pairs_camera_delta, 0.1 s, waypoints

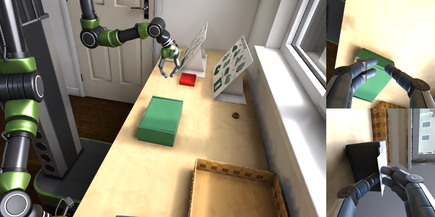R -165 341 574, 97 21 9, 22 -77 -59, 0, tips 0 -7 145, 12 8 146, -12 8 147. L 28 -175 1107, -5 89 45, 99 -2 16, 13, tips 0 16 146, 12 -14 146, -12 -14 146. Base. Camera 698, 5 -80 -60

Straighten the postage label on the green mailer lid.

R: position x=+1 y=-16 z=-12 rotation rx=+0.0 ry=+0.0 rz=+0.0 thumb thumb_x=+0 thumb_y=+11 thumb_z=-5 index index_x=+0 index_y=-9 index_z=-4 middle middle_x=+0 middle_y=-11 middle_z=-5 | L: position x=+4 y=+5 z=-3 rotation rx=-0.1 ry=+0.0 rz=+0.0 grip=-1 thumb thumb_x=+0 thumb_y=+0 thumb_z=+0 index index_x=+0 index_y=+0 index_z=+1 middle middle_x=+0 middle_y=+0 middle_z=+1 | base forward=+0 left=+0 turn_left=+0.0
